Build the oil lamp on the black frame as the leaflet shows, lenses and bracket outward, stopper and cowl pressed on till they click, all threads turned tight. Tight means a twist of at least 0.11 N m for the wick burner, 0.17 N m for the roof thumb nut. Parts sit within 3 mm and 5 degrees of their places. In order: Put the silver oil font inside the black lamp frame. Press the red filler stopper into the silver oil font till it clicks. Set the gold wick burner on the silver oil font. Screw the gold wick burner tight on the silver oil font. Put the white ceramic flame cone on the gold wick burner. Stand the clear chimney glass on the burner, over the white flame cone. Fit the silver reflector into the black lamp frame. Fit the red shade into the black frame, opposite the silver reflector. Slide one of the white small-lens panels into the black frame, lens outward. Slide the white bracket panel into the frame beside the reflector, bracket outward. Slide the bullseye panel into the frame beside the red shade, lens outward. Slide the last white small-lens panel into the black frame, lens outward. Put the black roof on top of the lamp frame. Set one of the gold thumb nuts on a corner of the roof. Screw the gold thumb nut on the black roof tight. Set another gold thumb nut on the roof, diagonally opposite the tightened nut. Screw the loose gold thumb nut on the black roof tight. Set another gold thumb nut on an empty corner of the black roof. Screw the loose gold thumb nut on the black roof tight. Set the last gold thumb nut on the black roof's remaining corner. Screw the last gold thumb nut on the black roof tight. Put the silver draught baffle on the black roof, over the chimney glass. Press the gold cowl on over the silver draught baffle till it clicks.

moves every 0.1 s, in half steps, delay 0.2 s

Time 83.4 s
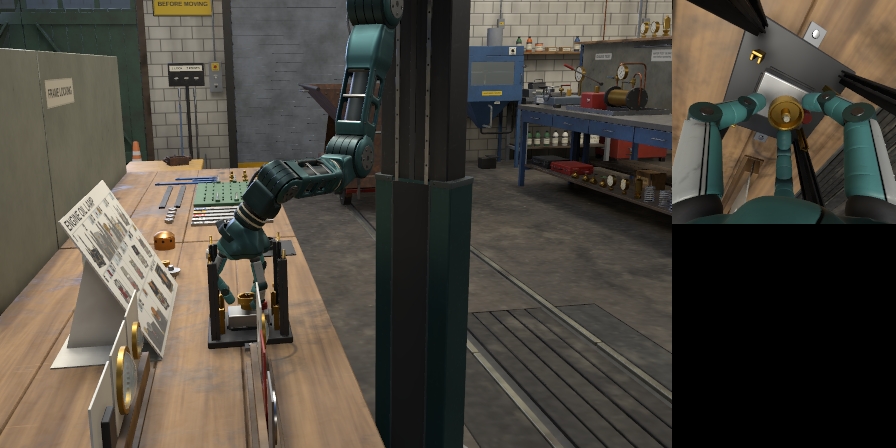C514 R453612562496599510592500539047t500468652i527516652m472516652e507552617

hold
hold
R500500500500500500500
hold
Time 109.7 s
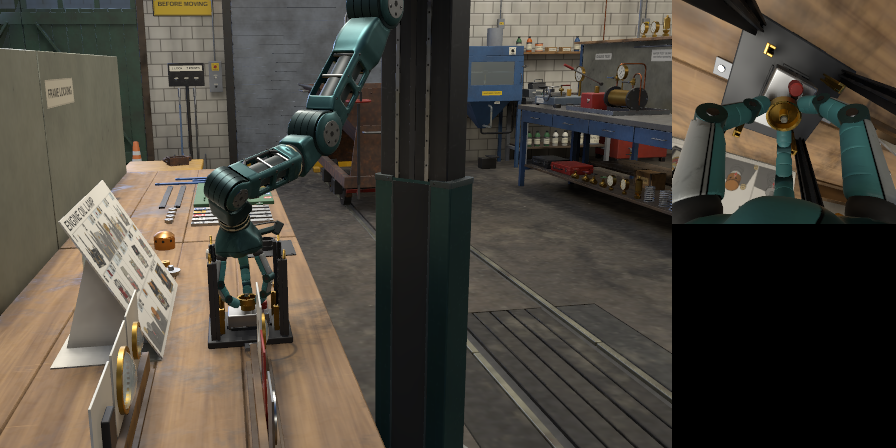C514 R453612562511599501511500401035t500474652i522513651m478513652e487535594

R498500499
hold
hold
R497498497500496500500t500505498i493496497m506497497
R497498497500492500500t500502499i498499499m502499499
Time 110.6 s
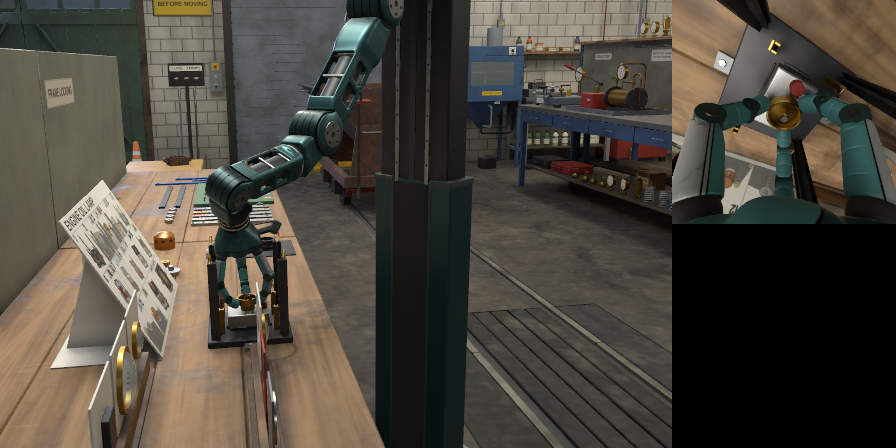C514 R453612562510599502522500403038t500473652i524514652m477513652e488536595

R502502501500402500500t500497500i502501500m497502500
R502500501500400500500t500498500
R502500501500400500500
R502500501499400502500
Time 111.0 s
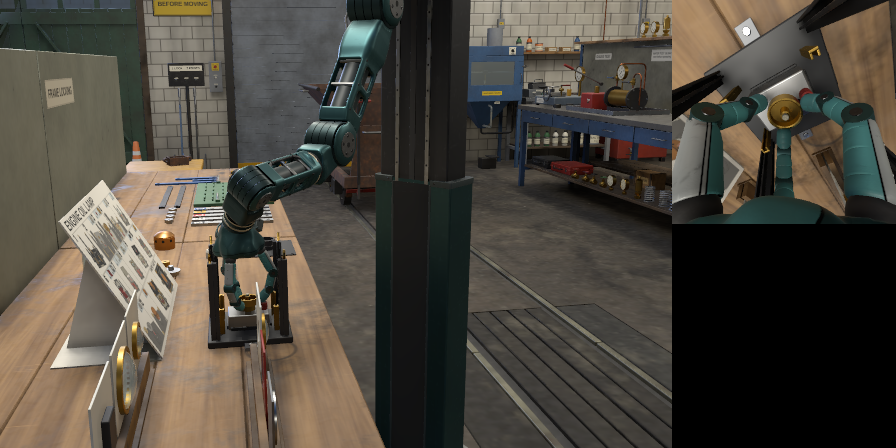C514 R453612562507599508579500439044t500470652i526515652m474515652e497544602

R504502502497398501500
R504502502498398499500t500499500i501501500m499501500
R502500501500400500500m499501501
R500500500499408502500t500498501
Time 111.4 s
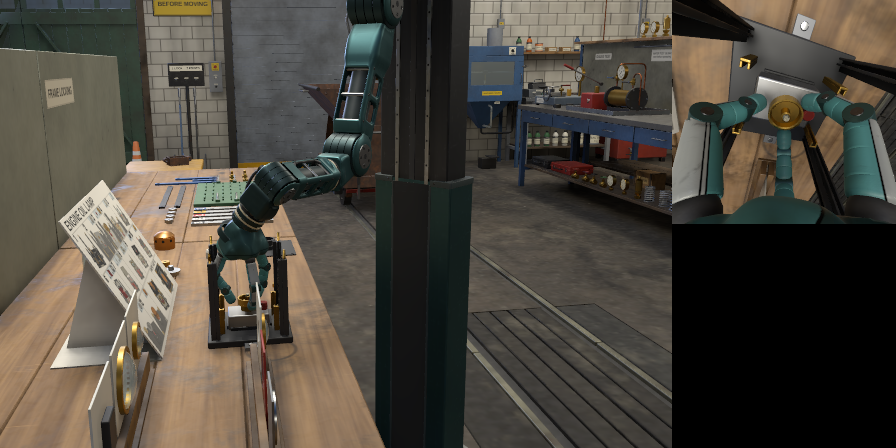C514 R453612562500599511599499512045t500469652i527515652m473515652e505551614

R499500502499442502500
Ri501500501
hold
hold
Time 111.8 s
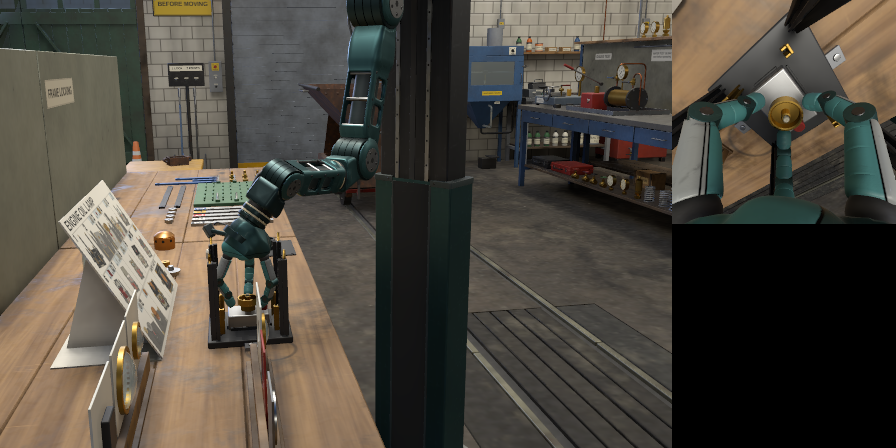C514 R453612562494599509584500554048t500467653i528516652m472516653e508553621

hold
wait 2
R501500503
hold
hold
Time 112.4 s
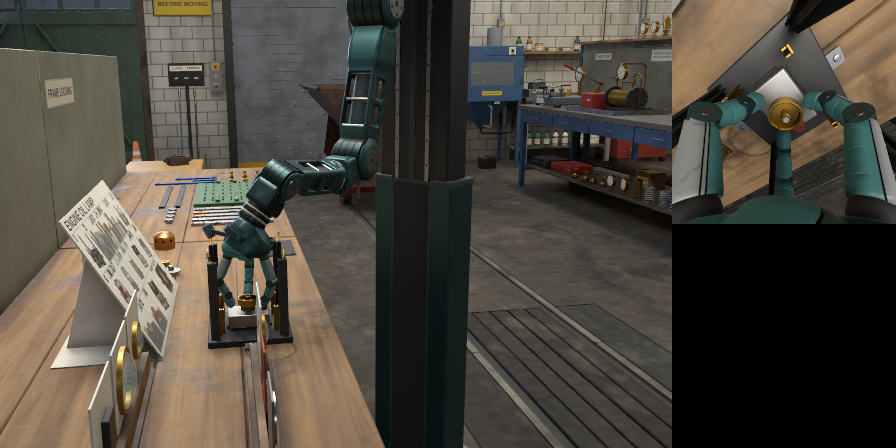C514 R453612562494599509585500553048t500467653i528516653m472516653e508553621

hold
R501500498500504500500t500506500i495497500m505497500
R501500498500508500500
R500500500500512500500t500506500i495497500m505497500
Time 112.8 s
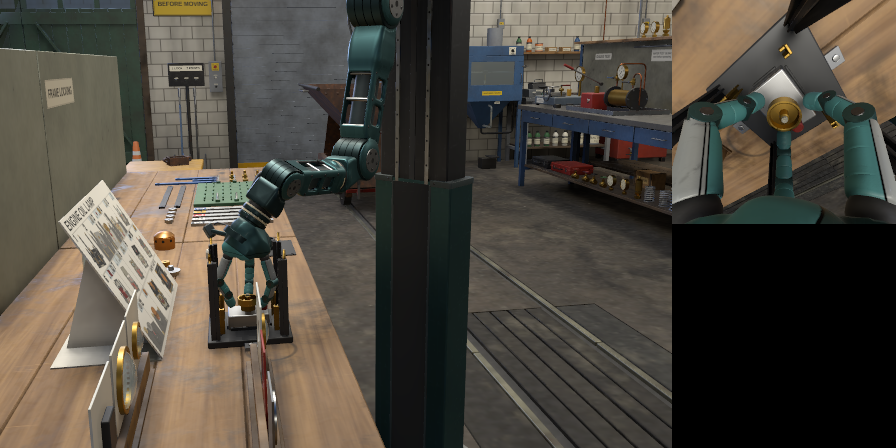C514 R453612562494599509585500552046t500469653i527516653m473515653e508553621

R500502500500522500500t500504499i496497499m504498499
R500502500501552498500t500506498i492496497m508495497
R500500500501584498500t500501500i498499500m502499500
R498500499500598500500i498499500m502499500
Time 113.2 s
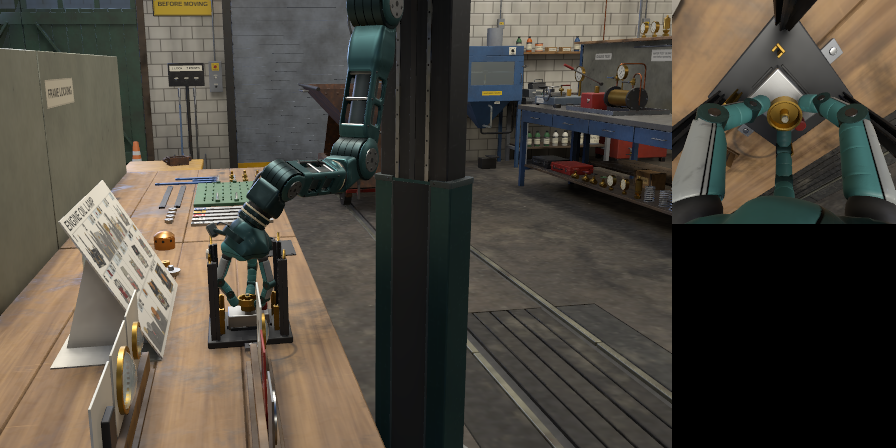C514 R453612562498599510597499524035t500474652i523513653m477513653e507552618

R496500498500602500500t500501500
R498500499502602501500
R498500499502602501500i497498499
R498500499500600500500m503498498
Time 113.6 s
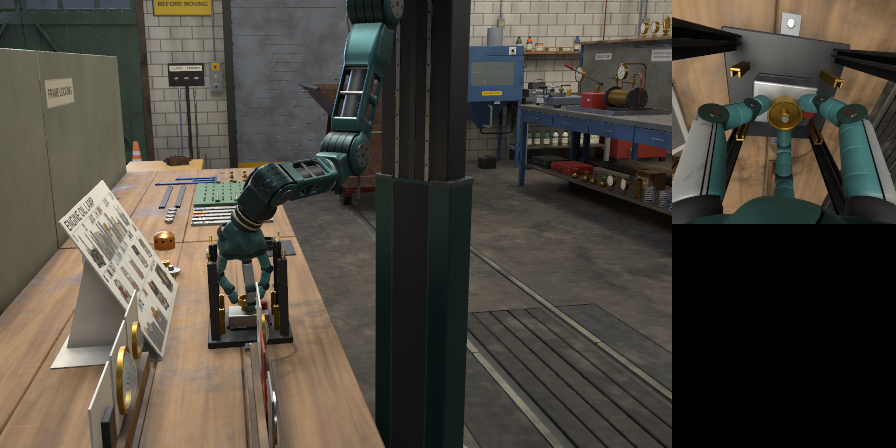C514 R453612562505599509591500458037t500474653i524514653m477513653e500546606

R498500495498600499500m505497498
R501506492500602500500i496498499m509495497
R501506492501596498500i496498499m511494497
R501506494501560498500i496498499m512493496
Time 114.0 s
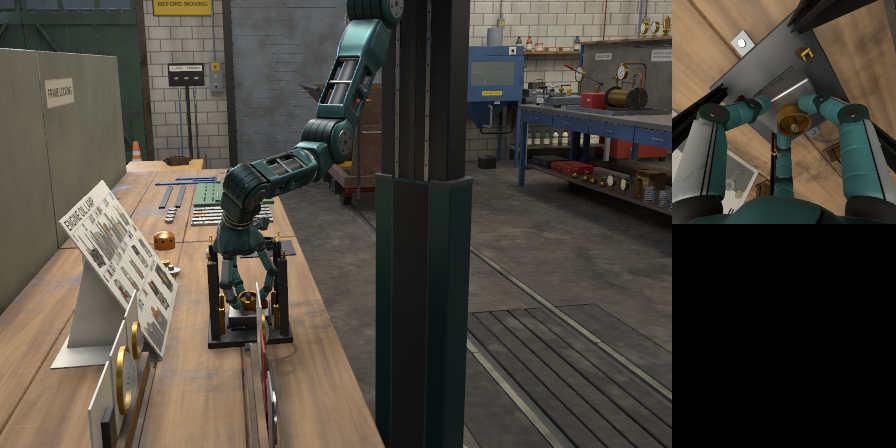C514 R453612563509599504537500407040t500475653i523513652m472516654e491538596

R500508496500522500500m511494496
R499508497m510494496
Rm510494496
Rt500497500i499499501m508495497
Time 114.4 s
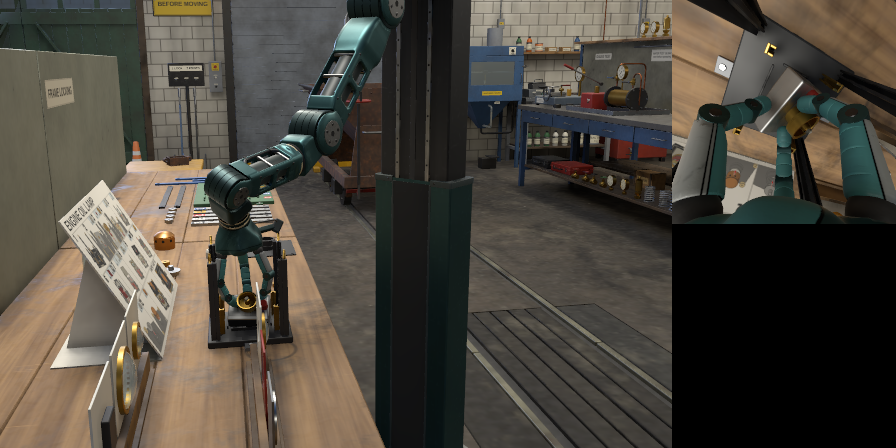C514 R453611562510599502512500401036t500475653i522513652m476514653e487535594

R499508497500498500500t500493500i504502501m503498497
R499510497500494500500t500493500i505503501
R499510497498488499500i505503501m501499498
R501508498498482499500i506503502m499500499
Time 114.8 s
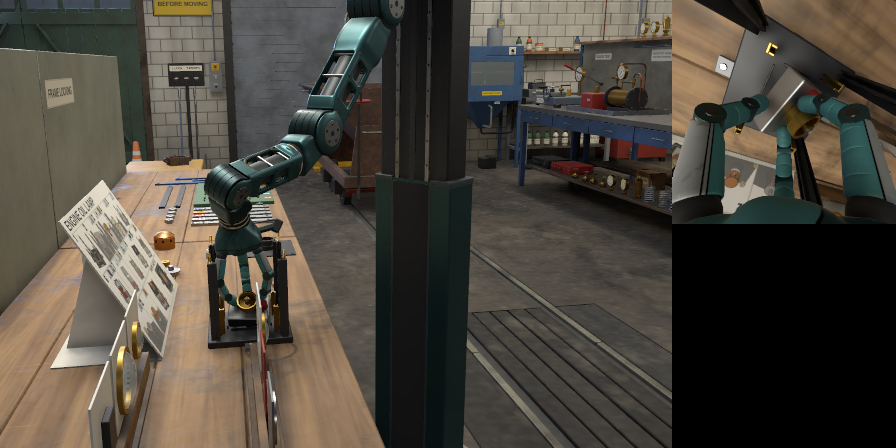C514 R453611562510599502515500401040t500468653i524514651m478513651e487535594

R503508497500454500500i506503502m498501500
R506508496500418500500i506504502m497502501
R506508496500400500500m497502501
R507506499500396500500i506504502m497502501
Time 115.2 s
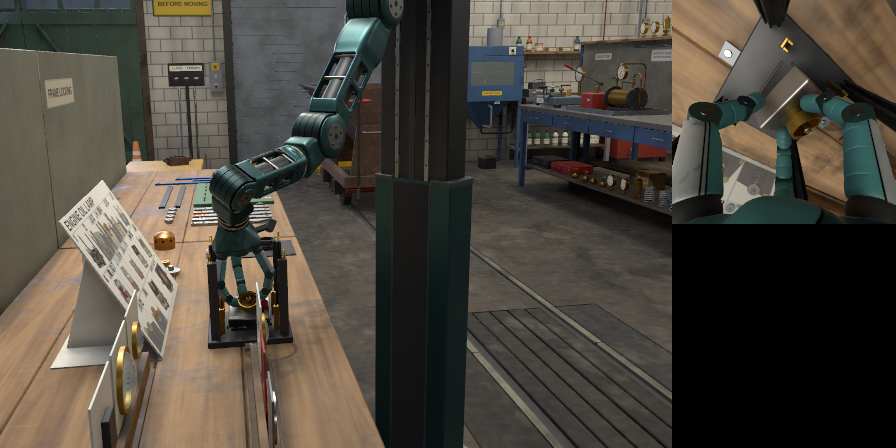C514 R452612562509599506555500416045t500467653i527516652m475515651e491539596

R507504499497396501500m498501501
R504502500497396501500i500500501m499501501
R504502495498396499500t500504499i497499499
R504504495500394500500t500503499m501500500
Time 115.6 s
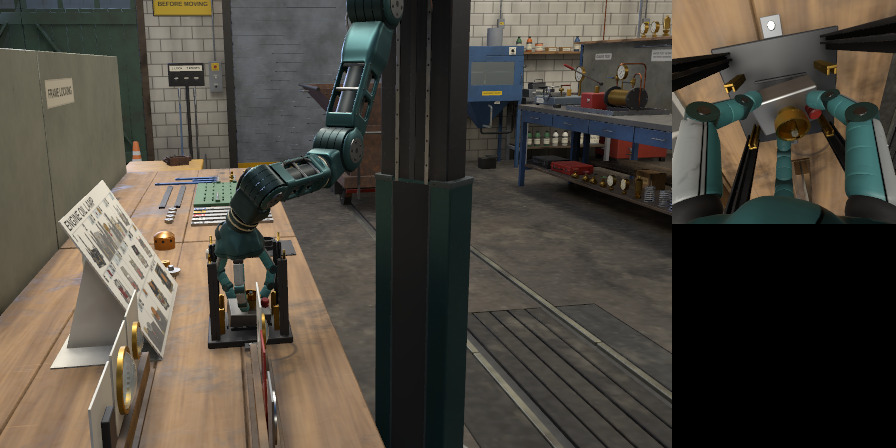C514 R453612563504599510595500468055t500463653i531518653m470517652e501547607

R506506501500394500500t500506498i494497498m506497499
R505504502497398501500t500508498i491495497m510494497
R501498503497432501500t500507498i491495497m509495497
R499498502497472501500t500499501i503502501m498501501
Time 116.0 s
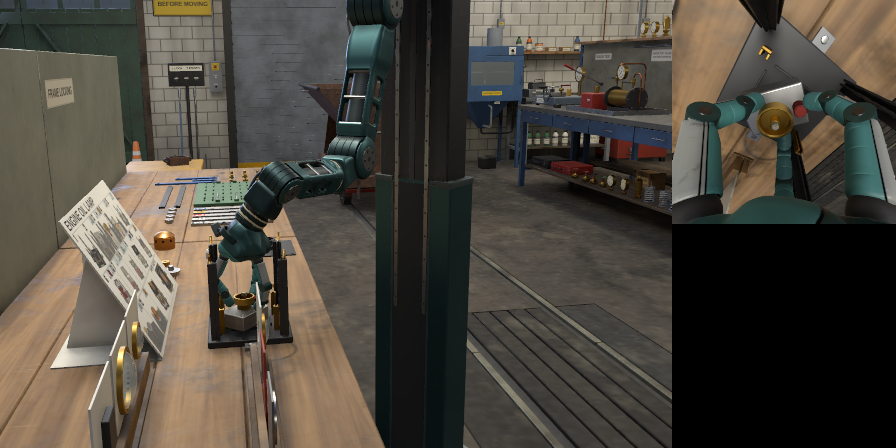C514 R453613562496599510590499543044t500468652i525515651m474515652e507552619

Rm496502501
Rt500498501m496502501
hold
Rm499500500
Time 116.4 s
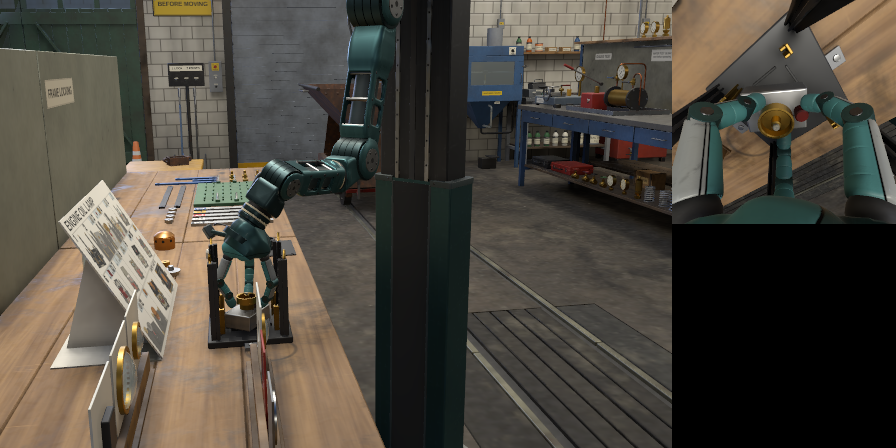C514 R453612562495599509584500554047t500468653i527516652m472516652e508553621

R500500500500502500500t500505500i496498500m504498500
R500500500500506500500t500506500
R500500500500510500500t500506500i496498500m504498500
R500502500500514500500t500502499i499500500m501499500
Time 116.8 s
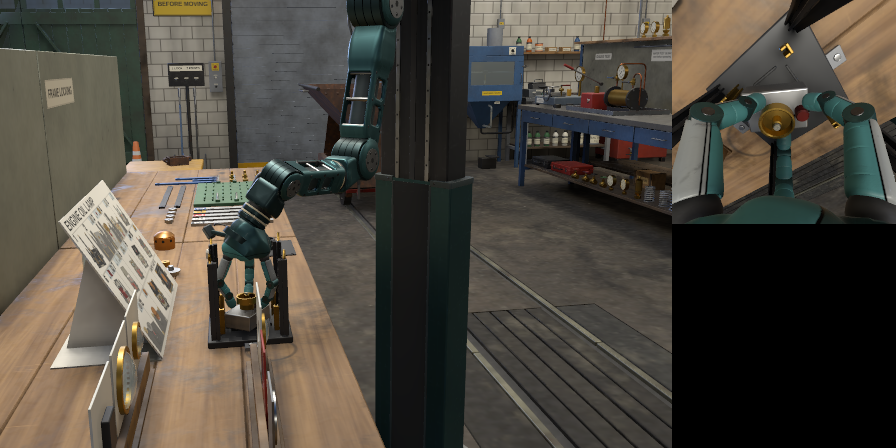C514 R453612562495599509585500552043t500471653i526515652m473515653e508553621

R502502501500530500500t500505498i496498498m506497498
R501500503502564501500t500508497i492495497m510494496
R500500500503590499500t500509497i490494496m512493495
R497500497500598500500i493496497m512493495
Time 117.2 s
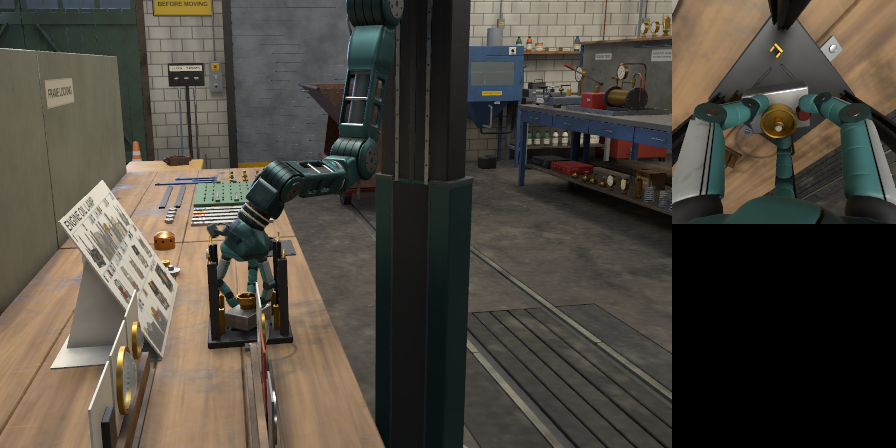C514 R453613562497599510596500527038t500473652i522513651m474515652e507552617

R497498497500600500500t500509497i497498499m513493495
R498498499500602500500i499500500m512493496
R497498501500602500500
R497498501500600500500
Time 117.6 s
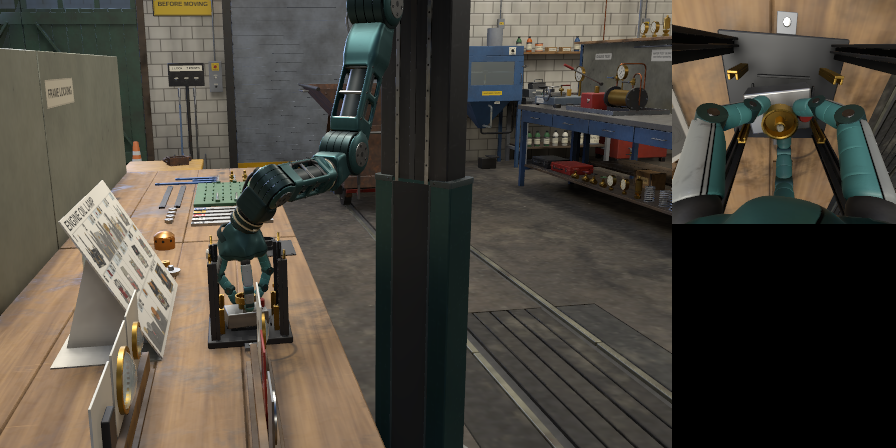C514 R453613562505599509588500453033t500474652i518510650m474515652e500546605

R497498501501600498500
R498498499501600498500i498500500m511492495
R497498501503584499500i498500500m511492495
R499498502502546501500i498501500m511491495
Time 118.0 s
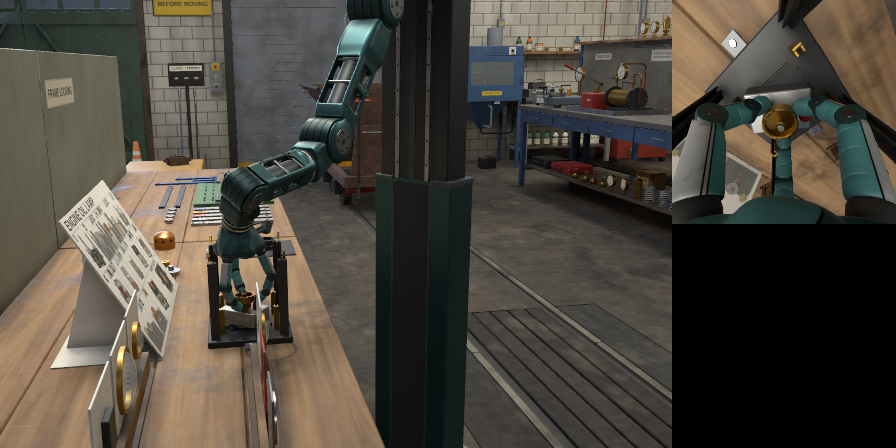C514 R453613562510599503531500405033t500474652i518510650m475515652e490537596

R500498500500514500500i498501500m511491495
Ri498501500m511491495
Ri498501500m511491495
Ri498501500m511490495
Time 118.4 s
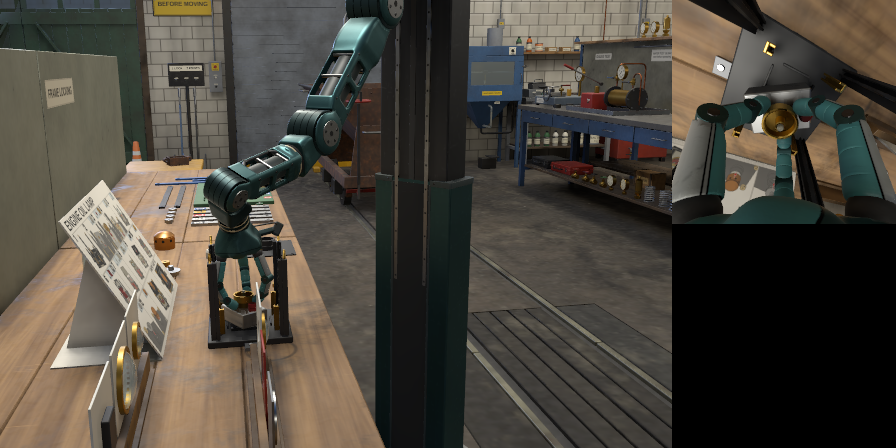C514 R453613562510599501511500401034t500474652i518510650m475515652e487535594

Ri499501500m511490495
R499498497t499509497i499502500m511490495
R499498497t499509497i499502500m511490495
Rt499509497i499502500m511490495
Rt499509497i499502500m511490495
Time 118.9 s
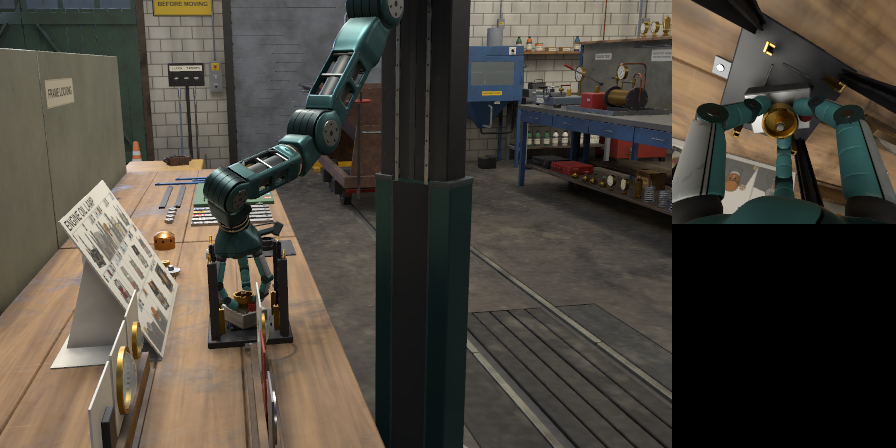C514 R453613562511599501511500401034t500474652i518510651m475515652e486535594

Rt499509497i499502500m511490495
Rt499507497i499502500m509491496
R498498499500496500500t500503499i500501500m504496499
R498498499500492500500t500499500m499500500
R501498498500488500500t500499500i501501500
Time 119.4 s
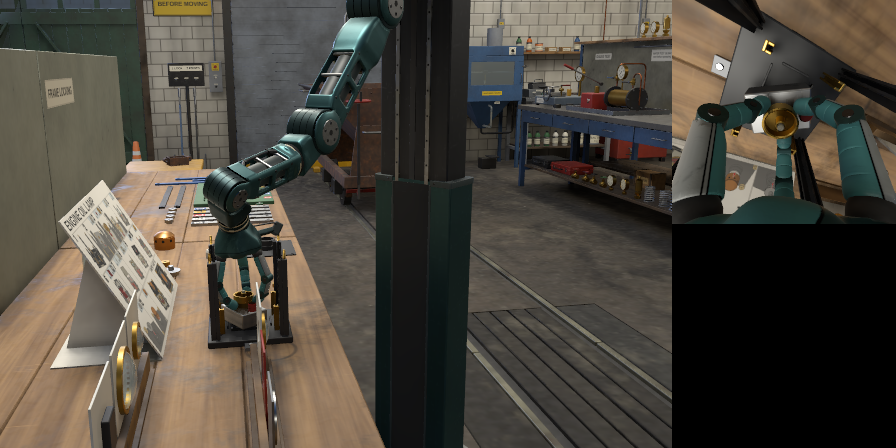C514 R453613562511599502513500401035t500474652i519511651m474515653e486535594

R501498498500482500500t500498500i502501500m499501500
R501498498500450500500i503502500m499501499
R501500498497412501500t500496499i504502500m497502499
R503502499497394501500
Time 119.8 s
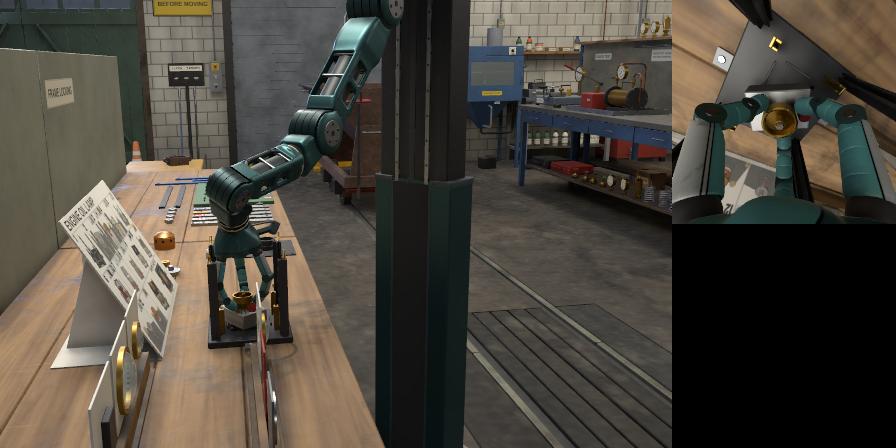C514 R453612561510599504533500406039t500471653i520512651m472516653e489536594

R504500502500390500500m499500500
R504500502502388501500m502499500
R502500501499390502500
R502500501497390501500t500501500
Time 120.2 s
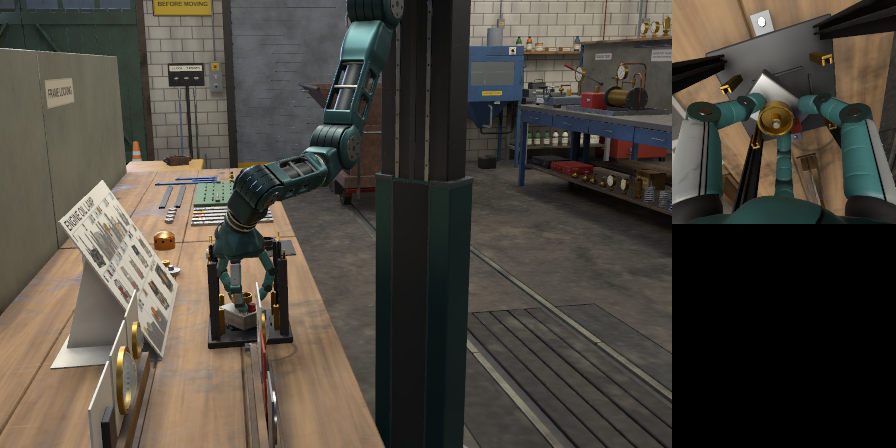C514 R453612561504599510595499470045t500468652i523513651m471517652e500546605

R504502502500392500500m502499500
R501500503499428502500
R499500502497472501500
hold
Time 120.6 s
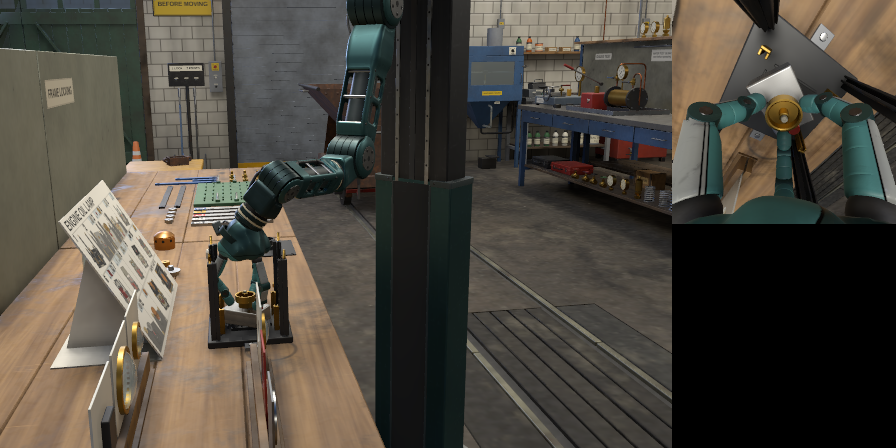C514 R453612562497599511595500531044t500468652i524514651m472516652e507552617

hold
Ri498499499
hold
R502502501
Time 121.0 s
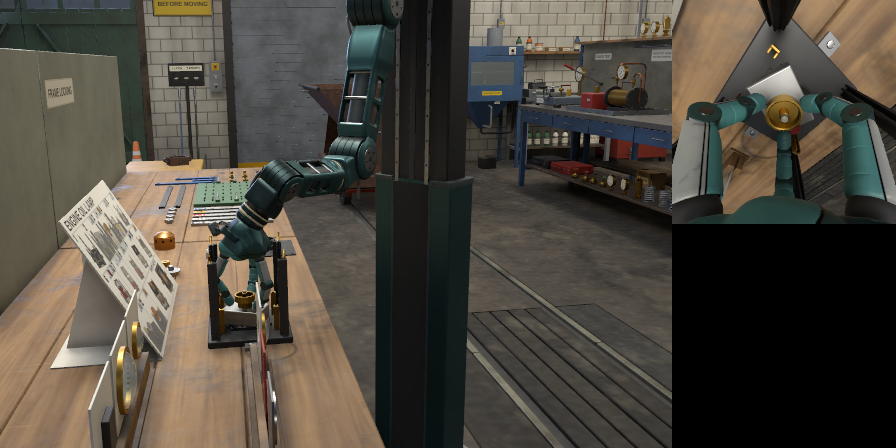C514 R453612562496599510594500533044t500468652i524514651m472516652e507552618

R504502502i498499500
Ri498499500
Ri498499500
Ri498499500
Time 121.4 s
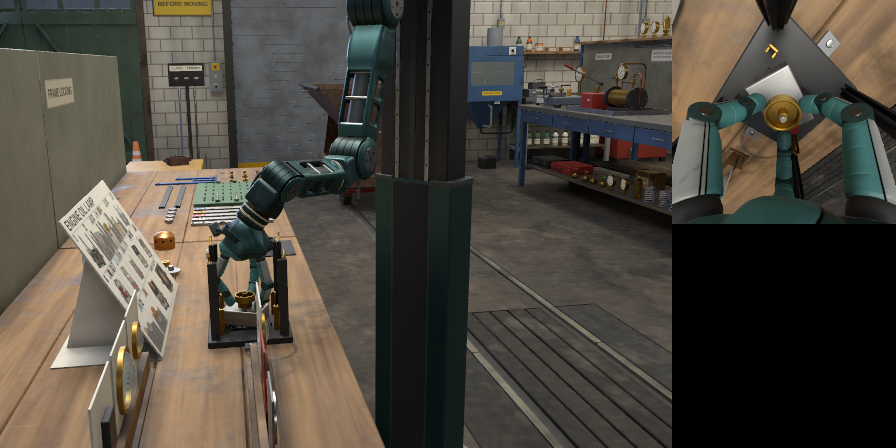C514 R453612562497599509594500533043t500468652i523514651m473516652e507552618

hold
Rt500503500i502501501m499500500
R500502500500504500500i503502501
R500502500500510500500t500504500
R500500500502514501500t500501499i497498499m504498499
R499500502503532499500t500504499i492495498m508495498
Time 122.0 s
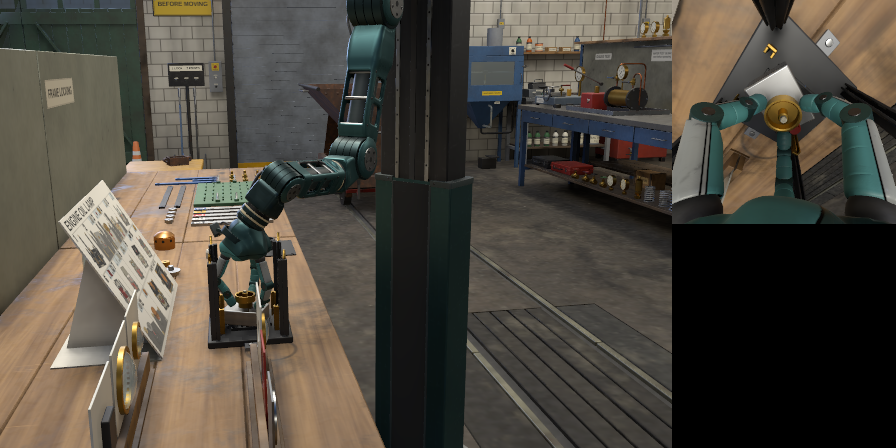C514 R453613562497599510596500528043t500471652i526515652m472516652e507552617

R498500499501568498500t500506498i488493496m511493496
R498500499500598500500i491495497
R498498499500610500500t500507498i492495497m508495497
R498498499502612501500
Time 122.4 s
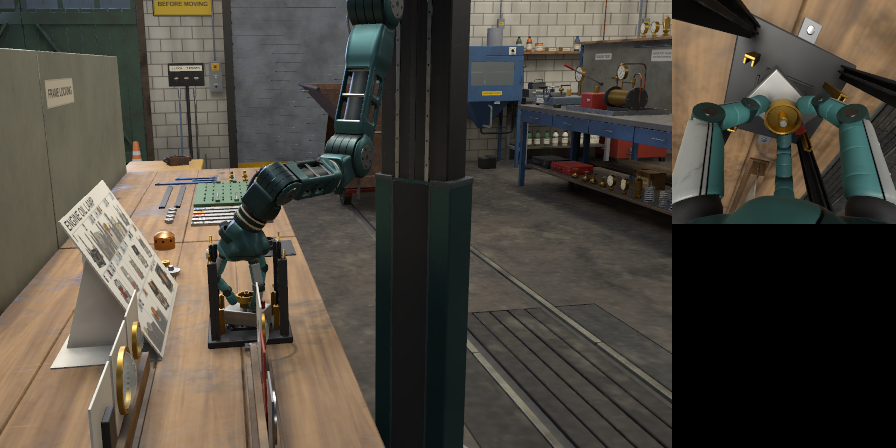C514 R453613562502599510598499483035t500473651i521512651m478513651e503549609

R496498498502612501500t500507498m507495498
R497498501500612500500i492495497m507495498
R499498502500612500500m507495497
R499498502501594498500
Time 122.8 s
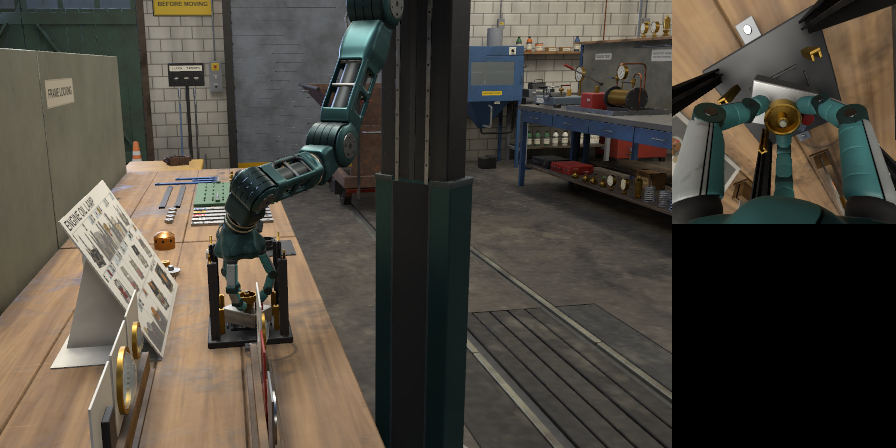C514 R453613562509599505552500415034t500473651i521512651m478513651e493540597

R497498501501550498500
Rt500505498i494496498m506495498
Ri495496498m504496498
Rt500504498i496497498m504496498
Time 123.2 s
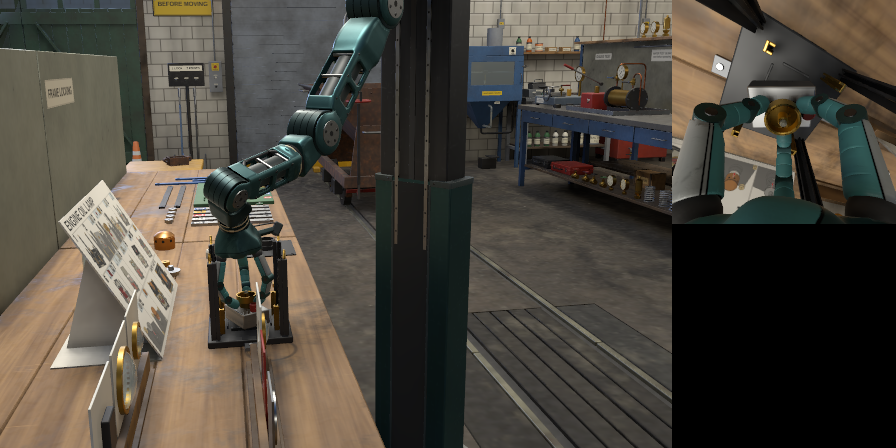C514 R453613562511599501511500401035t500473652i521512652m478513651e487535594

R500498500t500504499i496496498m504496498
Ri496497498m503496498
R500498500500496500500t500502500i498499500m501498500
R500498500500492500500t500500499i501500500m499500500
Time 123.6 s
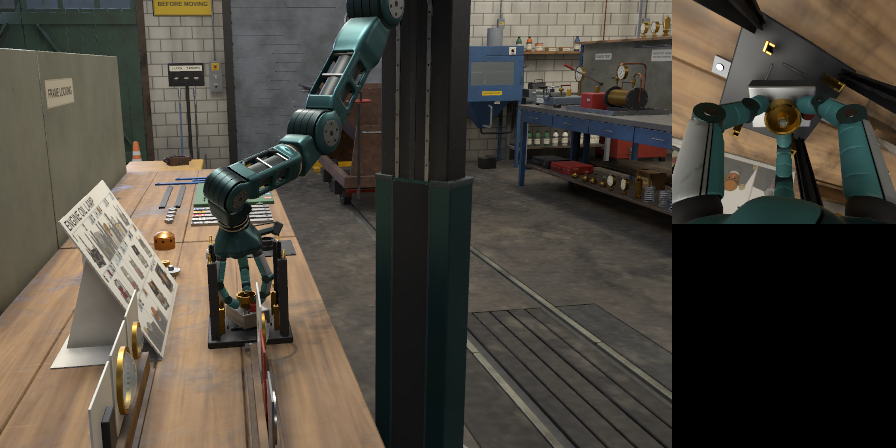C514 R453613562511599501511500401035t500473652i521512652m477513651e487535594

R500498500500488500500t500499500
R502498501500482500500t500498500i501501500m499501500
R503500499500456500500t500498500i502501500m498501500
R501502498500424500500t500498500m498501500
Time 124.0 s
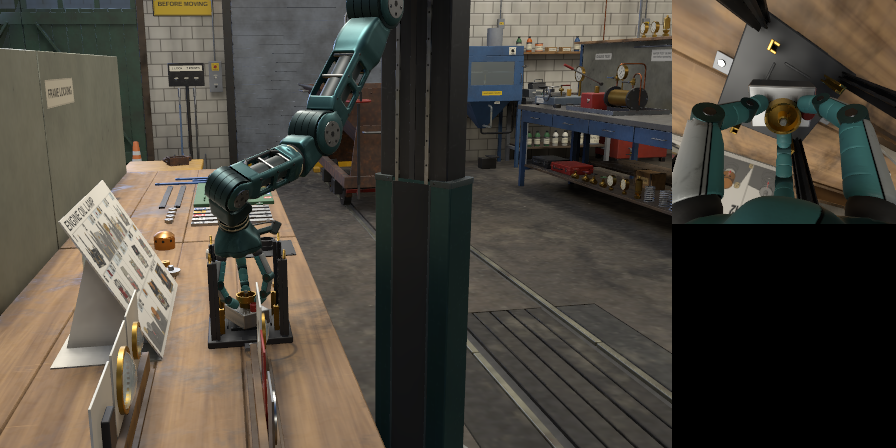C514 R453612562511599502521500402038t500471652i523513652m476514652e488536595

R501500498500408500500i502501500
R503500499499404502500i503502500m498501500
R502500501499404502500t500499500i503502500
R502500501500404500500i503502500
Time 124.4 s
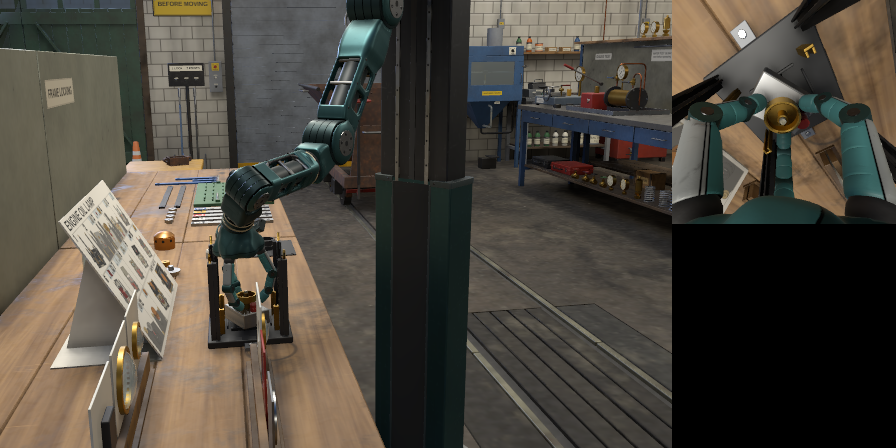C514 R453612562507599509581500441044t500469652i525515652m474515652e496543601

R502502501500404500500t500499500m499501500
R502506501500406500500m499501501
R502504501499438502500
R501502503497476501500
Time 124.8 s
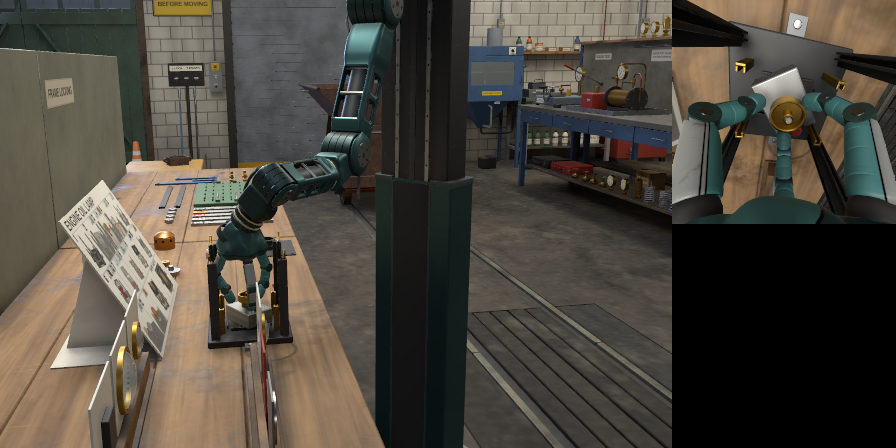C514 R453613562500599511600500501047t500468652i528516652m472516652e504550612

hold
R500502500
Rm501499500
R500502500500502500500t500504501m504497500
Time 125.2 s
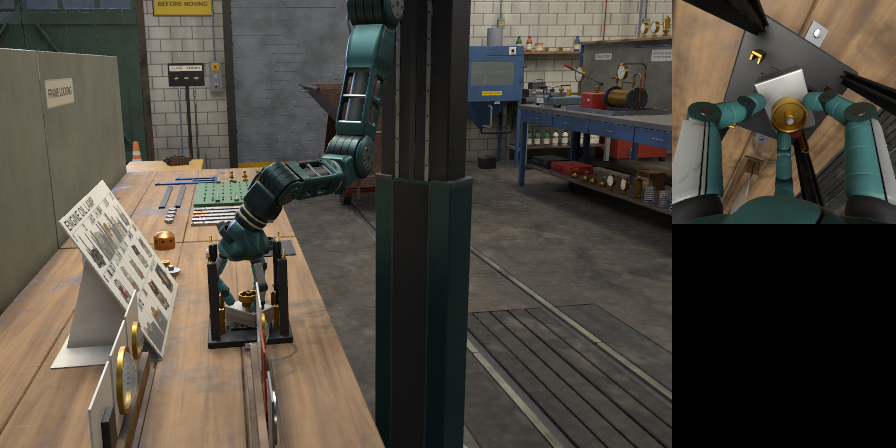C514 R453613562499599510599500511048t500468652i529516652m472516652e505551614

R500502500500506500500
R500502500503508499500t500504500m504497500
R500502500503508499500t500505500m505497500
R500502500500508500500t500505500
R499500502500512500500t500501499i498499499m502499499
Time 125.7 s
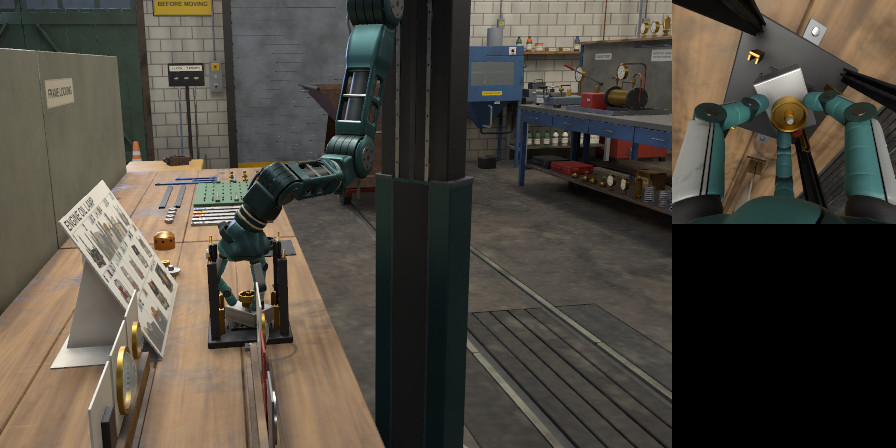C514 R453613562500599511600500506041t500473652i529517652m476514652e505550613

R499500502500522500500t500505497i491495497m508496496
R498500499500530500500t500512494i482490493m516491492
R499500497500532500500t500515494i480489492m518490491
R501498498502530501500t500512496i484491494m515491493
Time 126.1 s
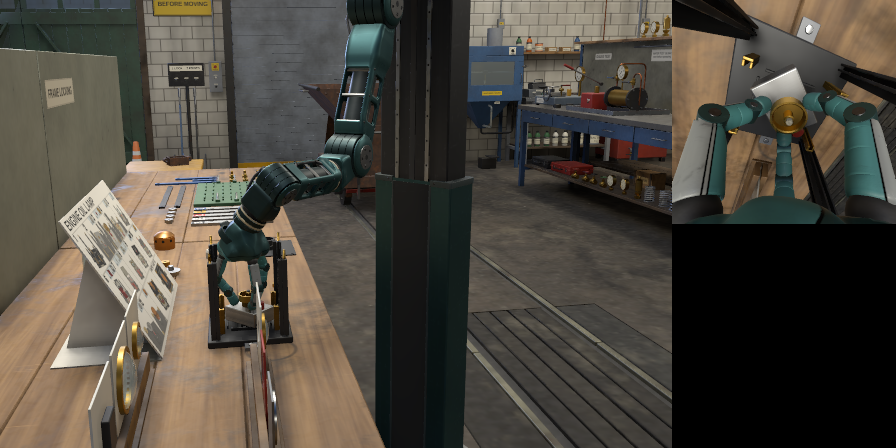C514 R453613562501599511600500494035t500476651i526515651m480512651e504549611

R500498500502528501500t500511496i484491494
R500498500500526500500
R498498499500518500500
hold
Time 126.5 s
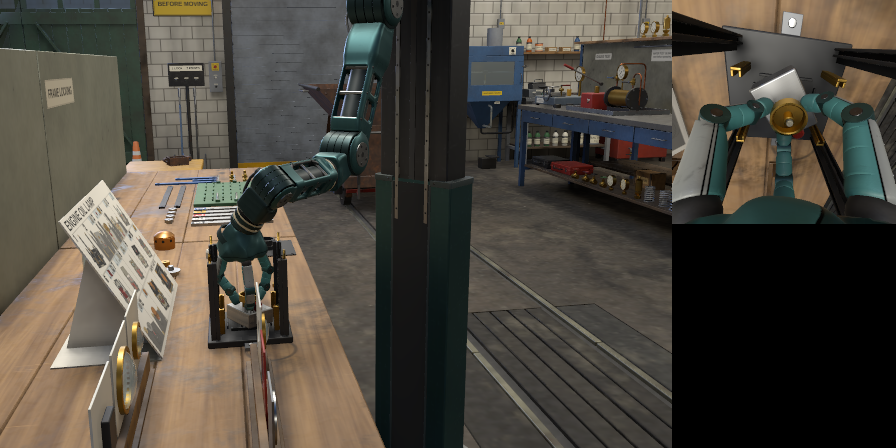C514 R453613562503599511596500472032t500478651i525515651m481511651e501547607

R500498500
hold
hold
hold
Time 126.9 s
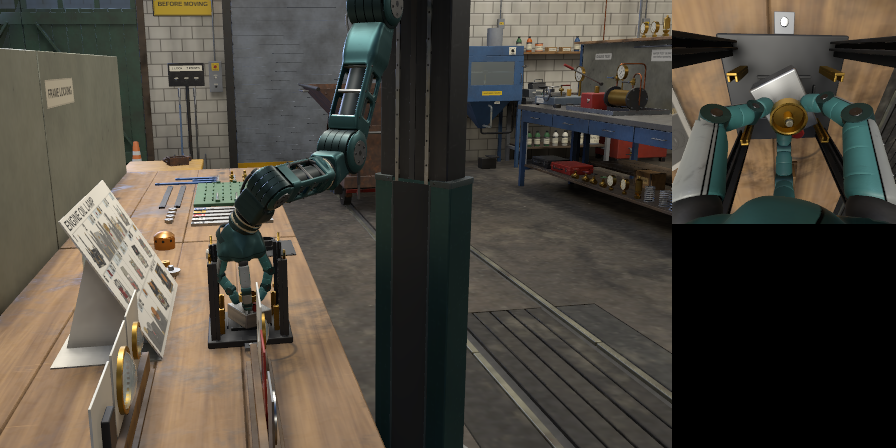C514 R453613562504599511594500466032t500478651i525515652m481511651e501547606

hold
R500498500
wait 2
R502494501500496500500t500506497i490494496m509495496
R501492503500492500500t500501500i498499500m502499500
R501494503500488500500t500499500i501500500m499500500
R502498501500478500500t500499500i501501500m499501500
